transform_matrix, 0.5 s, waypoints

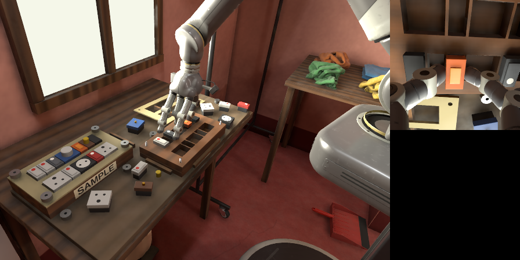R 578 161 83, -2 7 -100, -30 95 8, 20, tips 0 -23 176, 30 95 176, 0 21 178, -30 95 176. Camera 4 662 566, 59 -57 -57, -66 -75 7
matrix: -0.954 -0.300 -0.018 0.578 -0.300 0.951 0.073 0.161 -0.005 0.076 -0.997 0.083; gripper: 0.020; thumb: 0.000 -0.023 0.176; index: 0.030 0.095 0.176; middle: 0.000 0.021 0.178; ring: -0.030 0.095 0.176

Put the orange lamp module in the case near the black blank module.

matrix: -0.956 -0.292 -0.025 0.575 -0.293 0.953 0.075 0.168 0.002 0.079 -0.997 0.111; gripper: 0.029; thumb: 0.000 -0.028 0.176; index: 0.030 0.097 0.175; middle: 0.000 0.025 0.178; ring: -0.030 0.097 0.175
